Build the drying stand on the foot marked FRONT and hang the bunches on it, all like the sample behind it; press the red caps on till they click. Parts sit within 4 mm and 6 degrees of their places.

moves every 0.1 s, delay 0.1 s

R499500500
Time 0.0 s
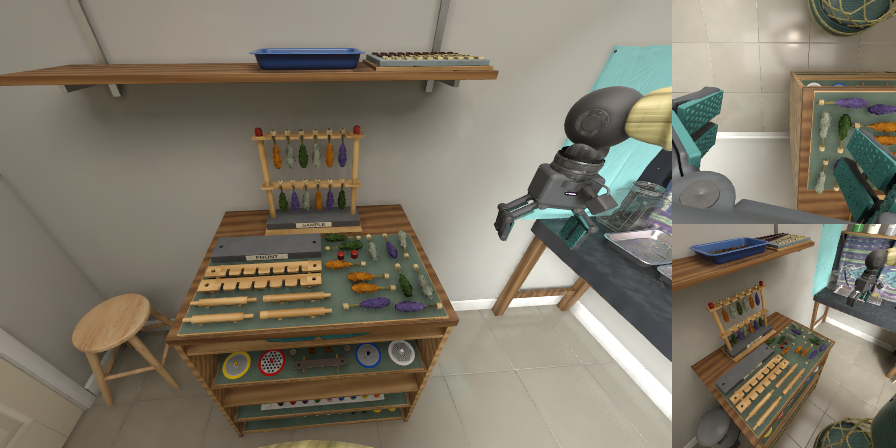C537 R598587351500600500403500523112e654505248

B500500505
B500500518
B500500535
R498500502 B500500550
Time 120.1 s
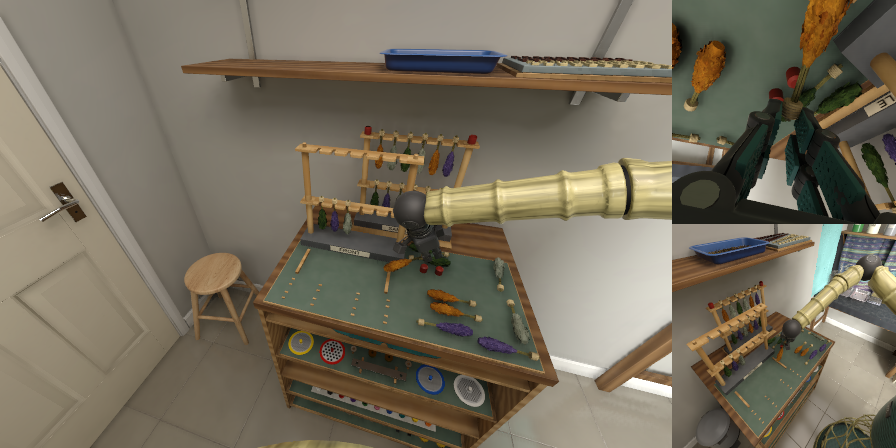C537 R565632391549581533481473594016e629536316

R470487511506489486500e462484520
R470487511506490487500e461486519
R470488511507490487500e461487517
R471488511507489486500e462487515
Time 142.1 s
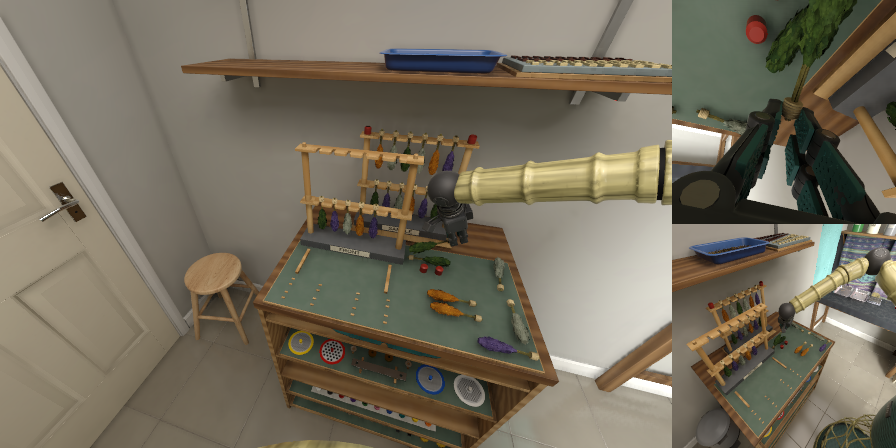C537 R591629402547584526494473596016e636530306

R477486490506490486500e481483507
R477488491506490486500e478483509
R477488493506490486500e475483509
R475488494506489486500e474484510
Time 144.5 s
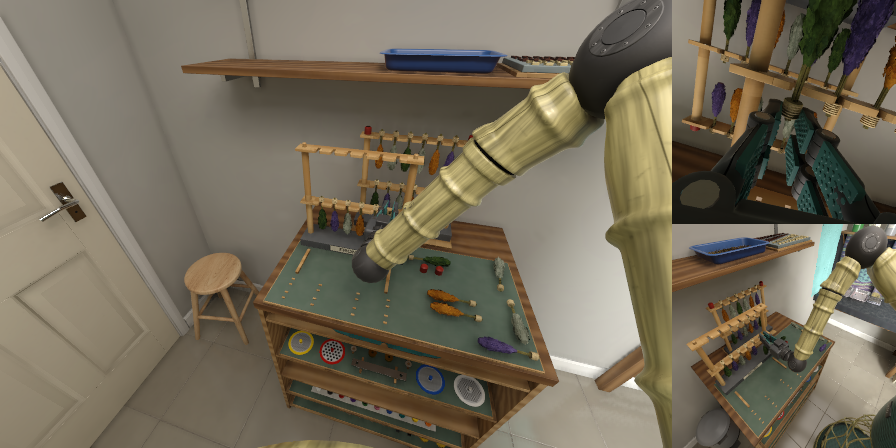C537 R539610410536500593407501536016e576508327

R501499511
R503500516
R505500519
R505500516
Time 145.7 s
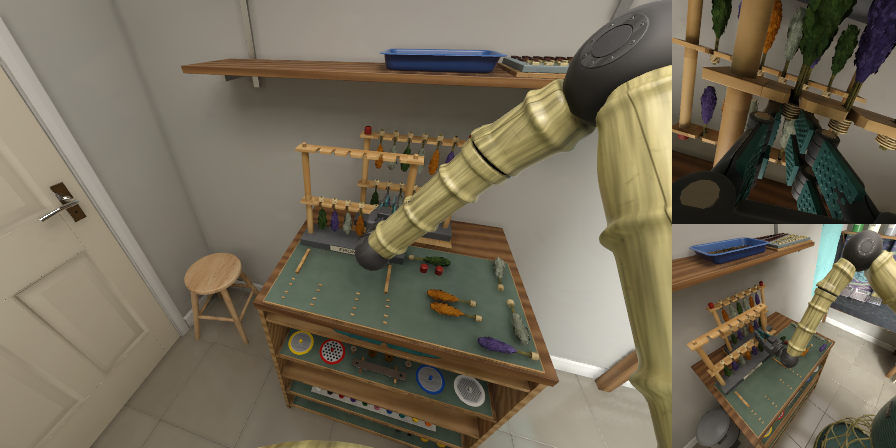C537 R542611420536500593407501536016e576511328

hold
hold
R500500498
R497499491
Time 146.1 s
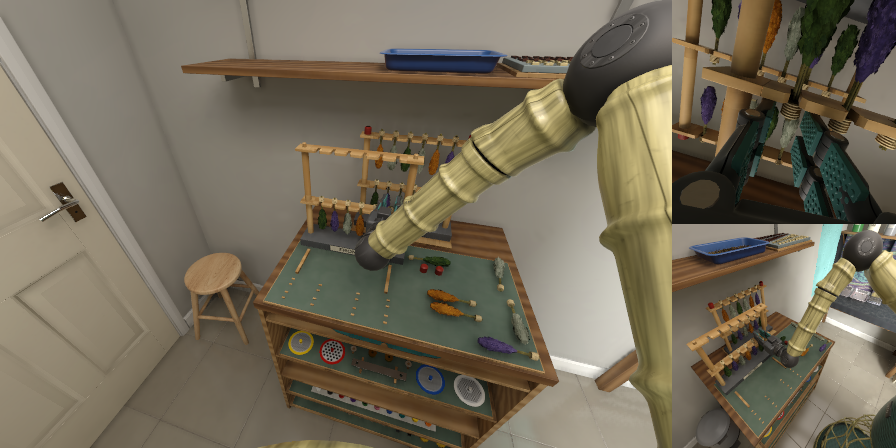C537 R542611420536500593407501536028e576511328

R493497483500500500504
R491496475499501501500
R491497472498503503500
R496500479495506508500
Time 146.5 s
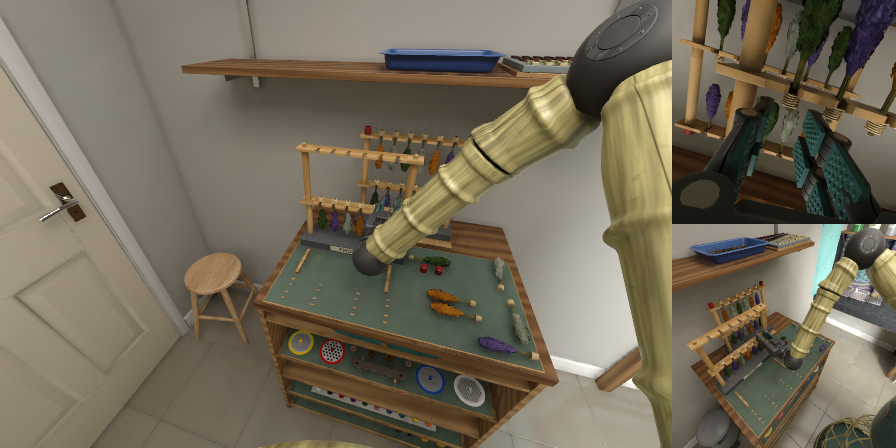C537 R539610413536501593407500536032e576509327

R502502488493509512500
R508504491492510513500
R510505491492511514500
R512506490492511514500
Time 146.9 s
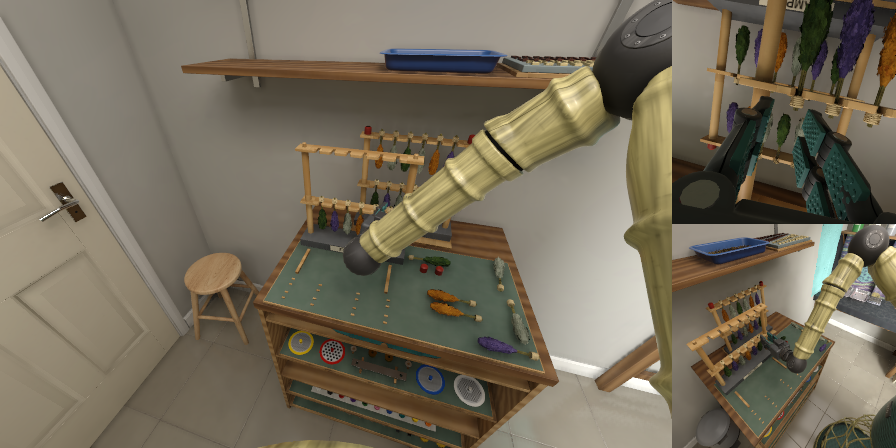C537 R539611406545516588412490547032e582508325

R514507489492510513500
R516508488492510513500
R517508488492511514500
R519509488492511514500e535510492
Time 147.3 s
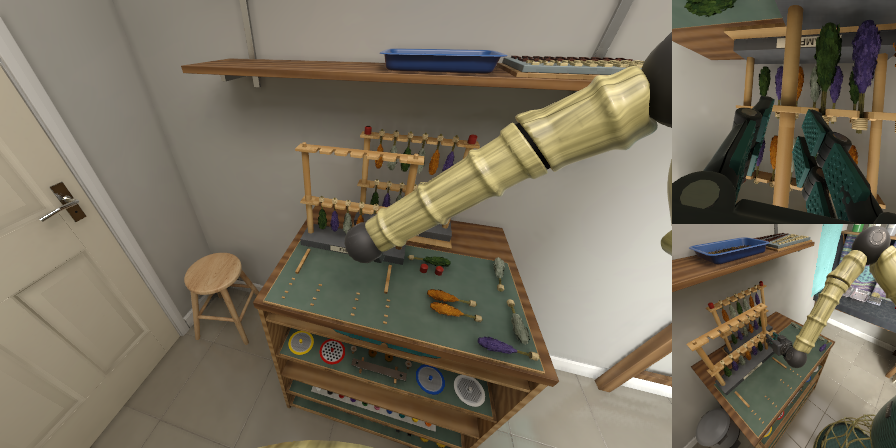C537 R546614400554538575426478564032e597510321

R520510487492511514500
R522512486492511514500
R522511486493511514500
R522511486493511514500
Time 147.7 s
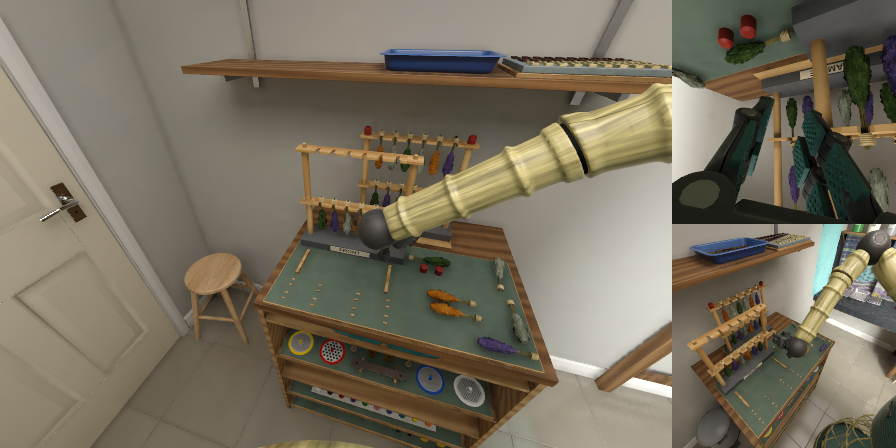C537 R554619395555556562441473576032e608514318

R524511485492511513500
R525512485492511513500e537515483
R525513485493511514500
R525513485493511514500
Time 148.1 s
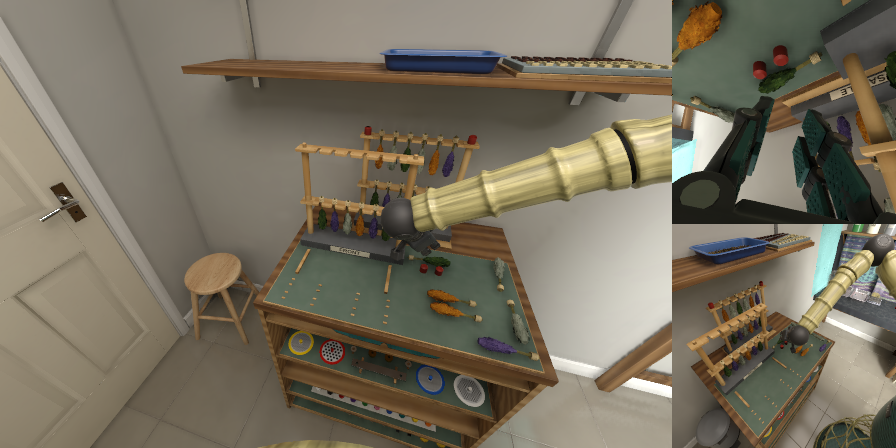C537 R564624389551572546461472587032e623519311

R525512484493511514500
R525513483493511514500e536518476
R527513483493511514500e536521475
R527514483492511513500e534522475
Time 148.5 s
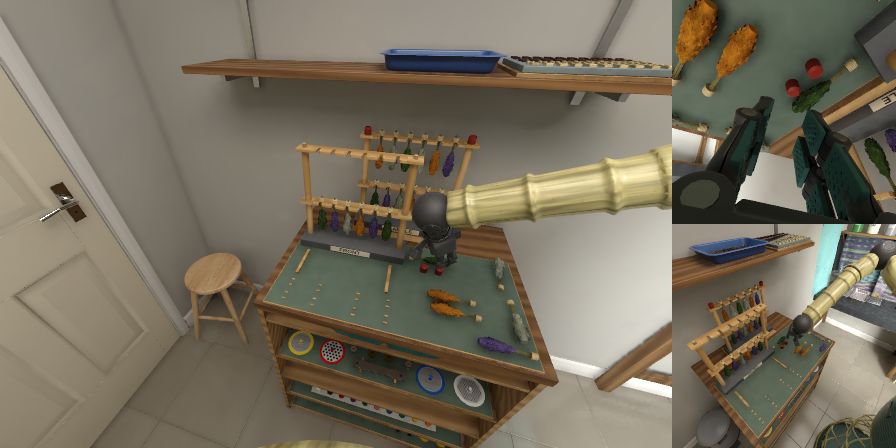C537 R575629382540586531482475595032e639526301

R527514483492511513500
R526513482493511514500
R526513482493512514500
R527514481493512513500e529523469
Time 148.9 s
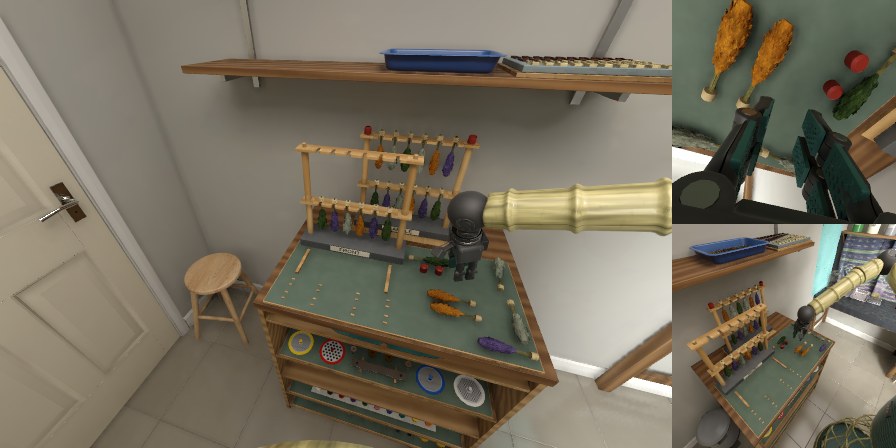C537 R587636374525596515503483599032e653535289

R525514482493511513500
R522512484494510512500
R518508486496508509500
R512506490497506506500
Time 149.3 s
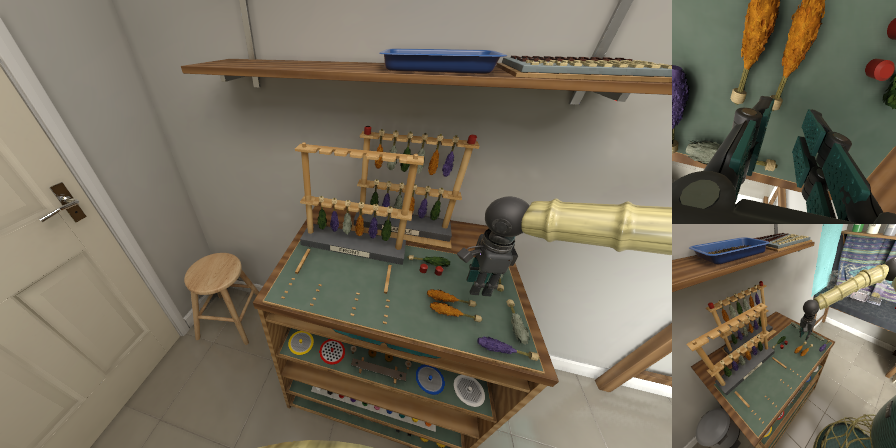C537 R597641366507600503521495598032e664544276

R506504494498503504500
R502502498499501502500
hold
hold
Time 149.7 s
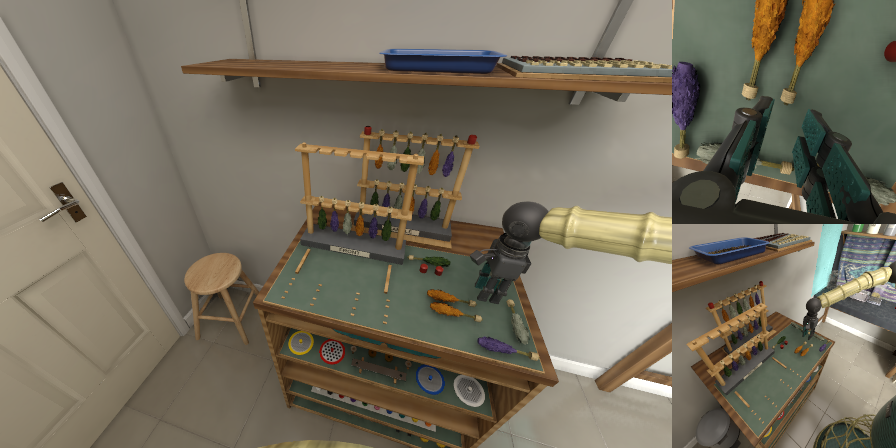C537 R601644363500600500527500596032e667547270

hold
hold
hold
R499499500
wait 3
R500510500e500506503
R501521500499499500500e501510505
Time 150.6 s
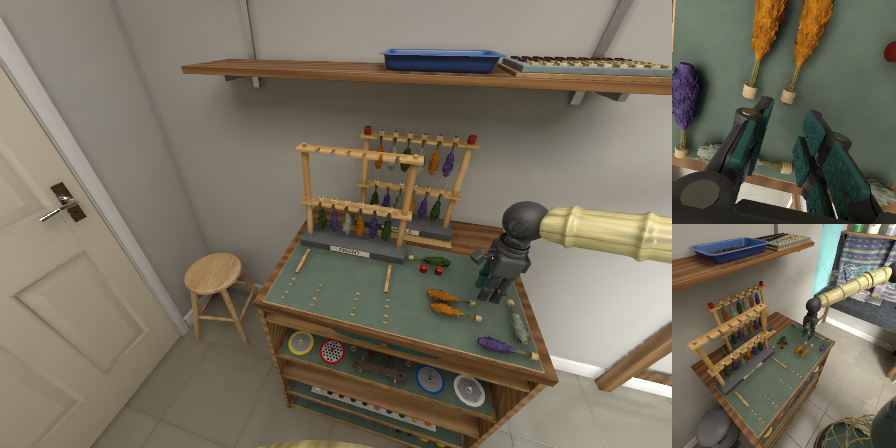C537 R601644363500600500527500596032e667548271

R501526500e500511507
R500524500e500509506
R499518499
R499512499
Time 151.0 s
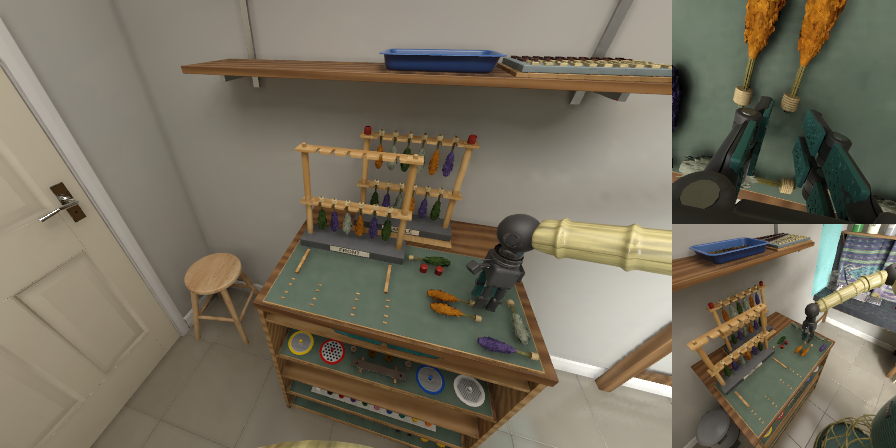C537 R601653363500600499526501596032e667551273

R499507500
hold
hold
R500500500500500500482
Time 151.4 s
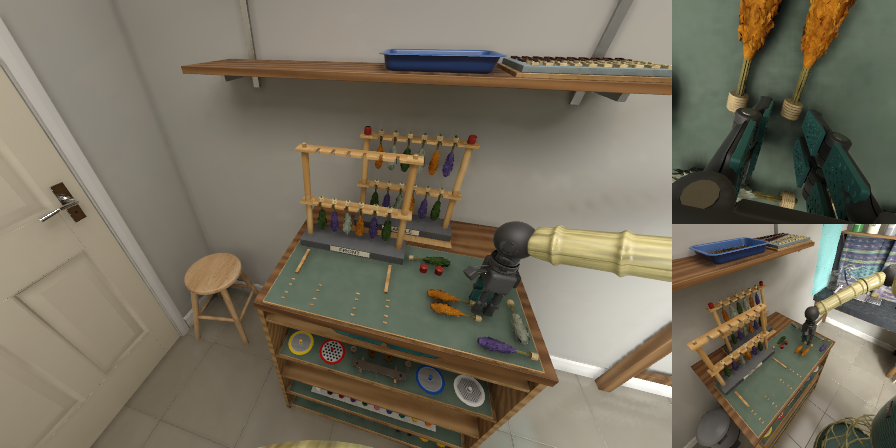C537 R601657363500600499526501596032e667553274

hold
hold
hold
R499498500
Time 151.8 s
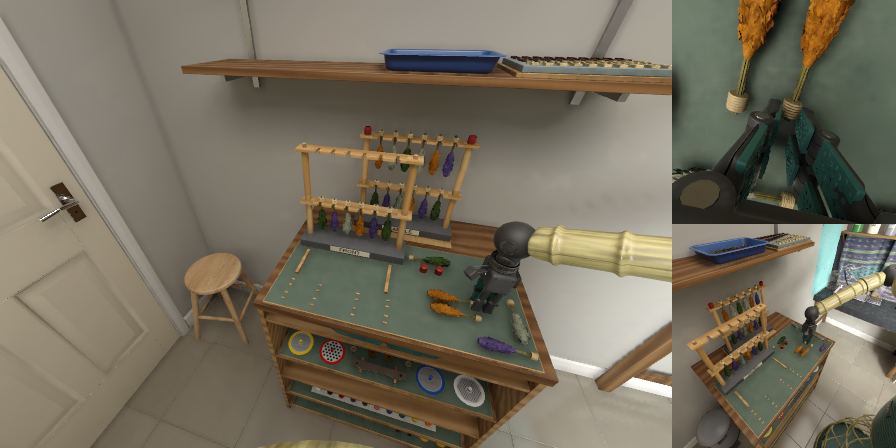C537 R601657363500600499526501596016e667553274

R499491500
R499482500501500499500
R498476501502497497500e500491495
R496473502503493495500e498488497
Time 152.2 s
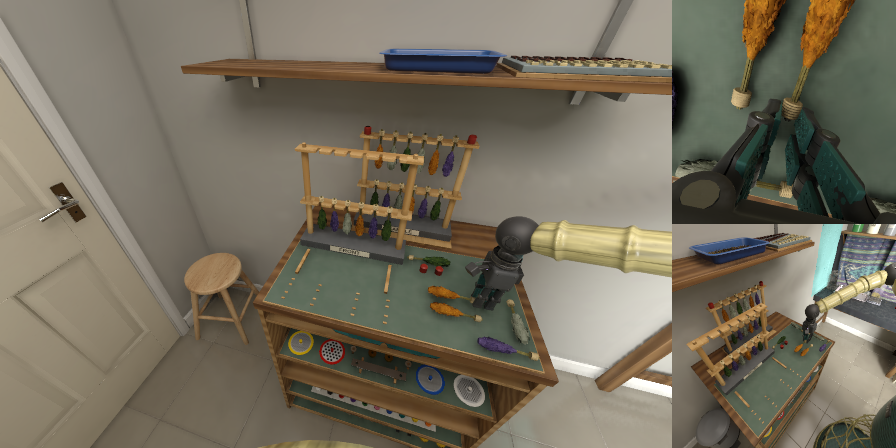C537 R601652363501600500526500597016e667551273

R490473505504489493500e494484503
R484473507505487491500e490480509
R479473509506487490500e486478514
R474473510507487489500e482476518
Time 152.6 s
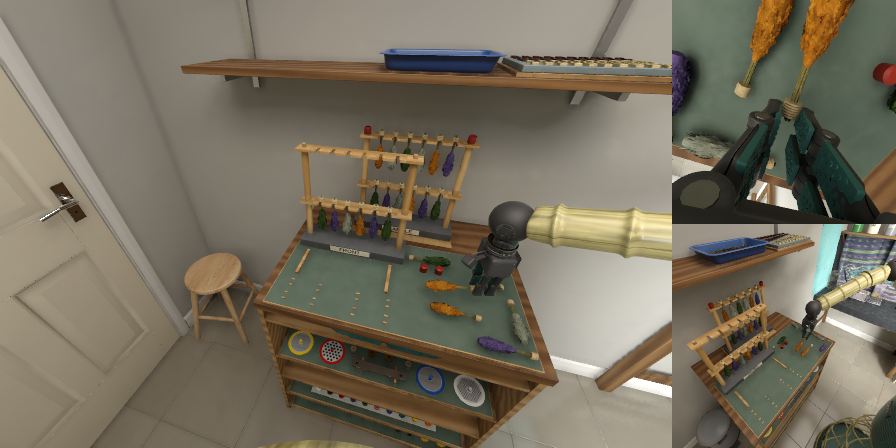C537 R595639366513599509506490599016e663542276

R472473512507488489500e479475521
R470473513507488489500e476475523
R468472514507488488500e473474524
R466473514508488488500e471474524
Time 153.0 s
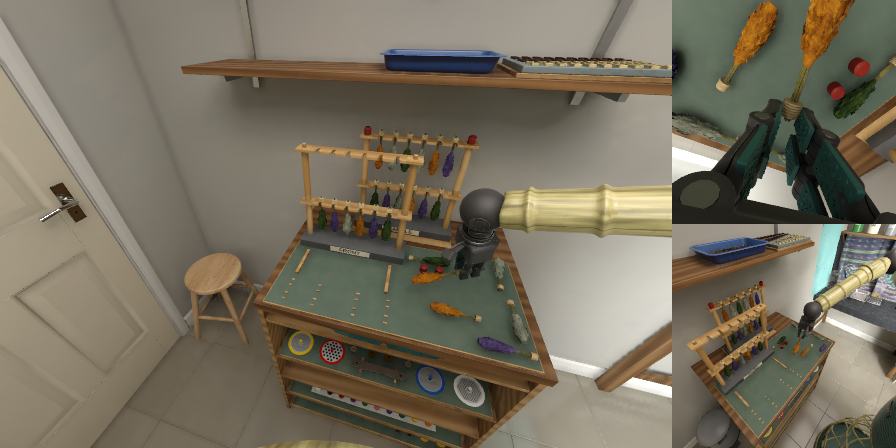C537 R584629371526594522488481597016e656533283

R464473516508488489500e468474524
R463473516508489489500e466474524
R462473517508489488500e463475524
R461473518508489488500e461475523
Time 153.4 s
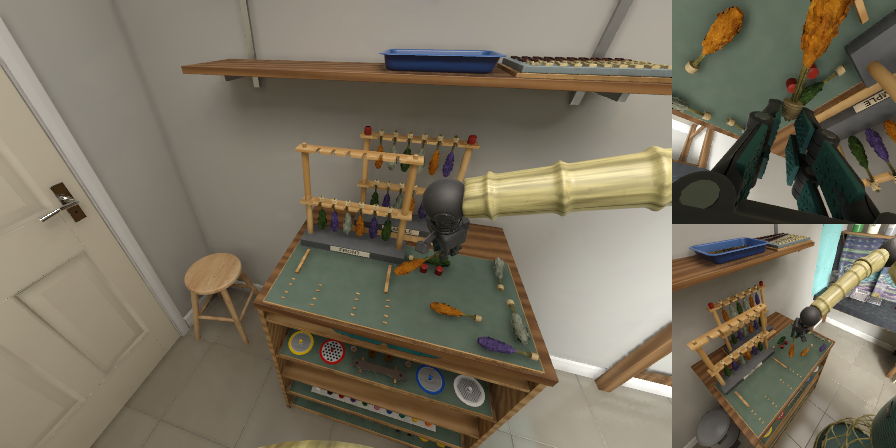C537 R569617378536585538467474591016e642522294

R462474518508489488500e460477522
R461474518509489488500e459477520
R460474519509490488500e457478519
R459474519508490489500e457480517
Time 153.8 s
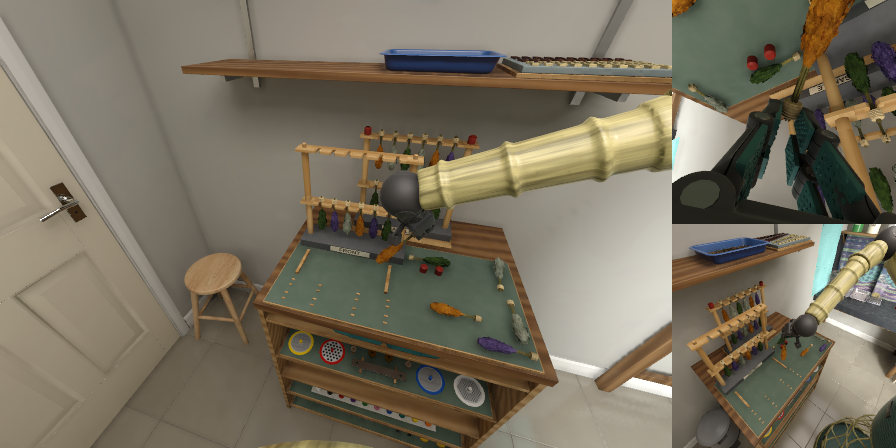C537 R550604387544570556446471579016e620509306

R459474520509489488500e456481514
R460474520509489488500e456483513
R459475521509490488500e456484512
R459475522509490488500e456485510
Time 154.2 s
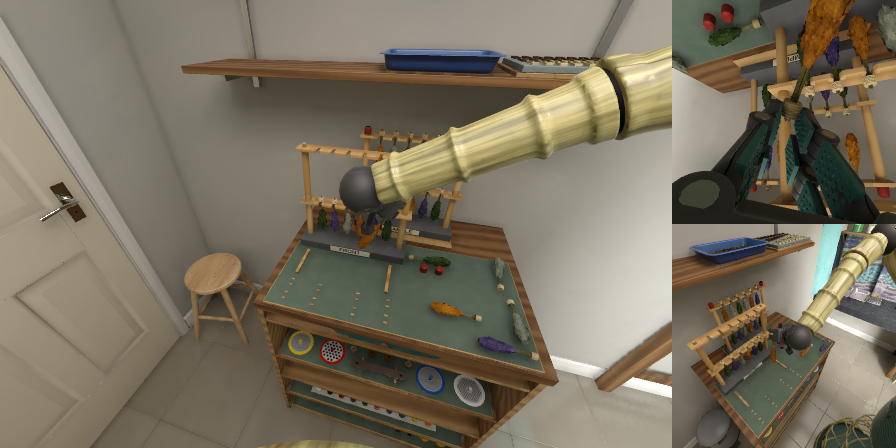C537 R535594396546556569431473568016e606503311

R459476521509490488500e457487508
R459475521510490488500e457488507
R459476522510490488500e459490506
R459476523510490488500e459492505
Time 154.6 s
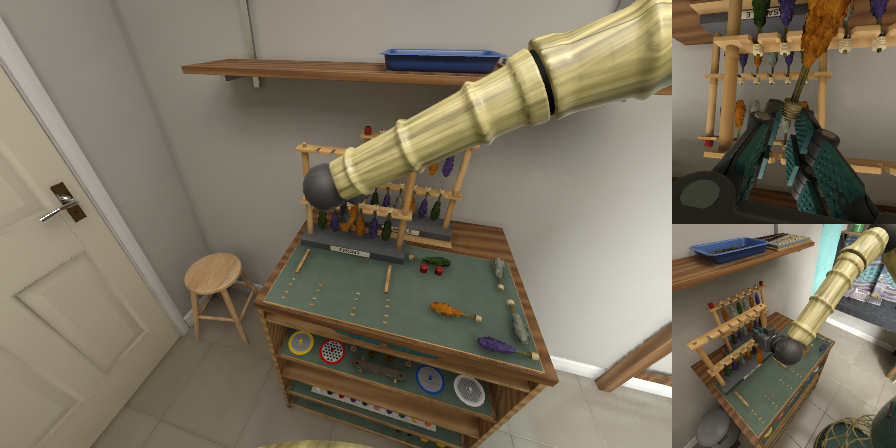C537 R517583405543538582418479553016e586497315

R459476524510490488500e460493504
R459477524510490488500e461495503
R461478524510490488500e463496503
R462478524510490488500e466498502
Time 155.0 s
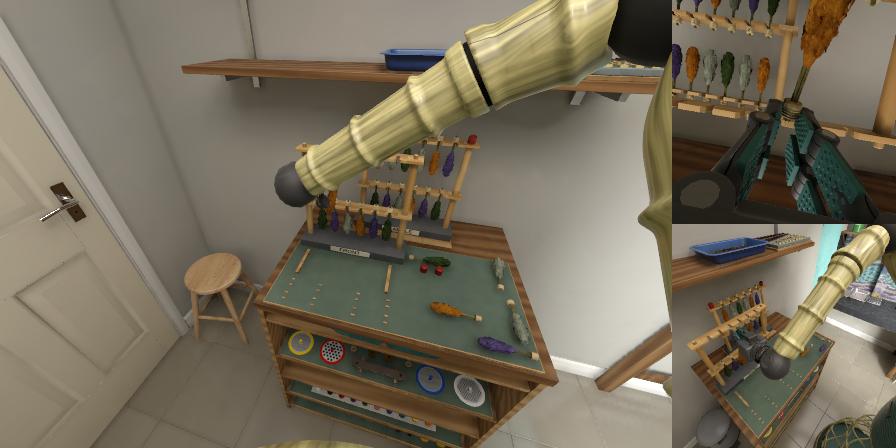C537 R499573416536518592408489538016e568494317

R467481522509491490500
R473485518507493492500
R483489513505495494500
R490494508503497496500
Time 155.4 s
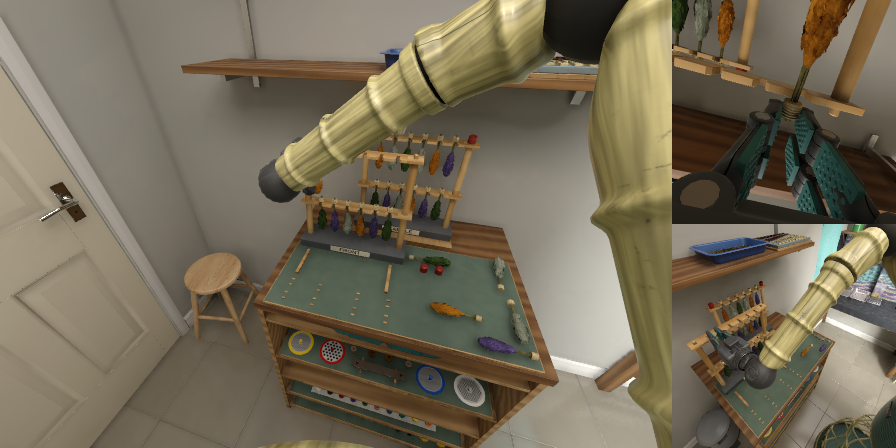C537 R486565425527502596404499527016e555494318

R496498503
hold
hold
hold
